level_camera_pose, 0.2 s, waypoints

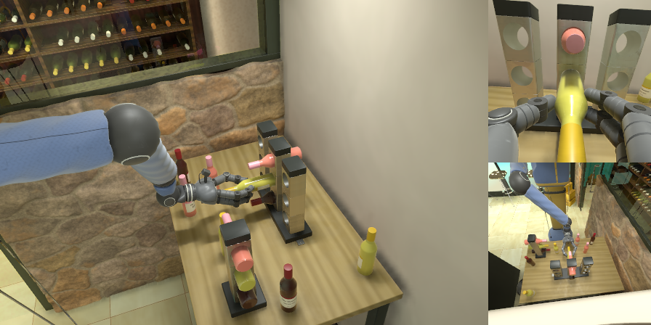R -64 852 966, 94 19 30, 30 0 -95, 38, tips 0 -31 176, 15 30 178, -15 30 177. Base. Camera 1010, -5 61 79, 100 8 0
R484713491594519530530500405038t500500500i500500500m500500500 B500500500

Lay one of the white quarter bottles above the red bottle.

R486712492594518530530500405023t500519494i500484495m500485496
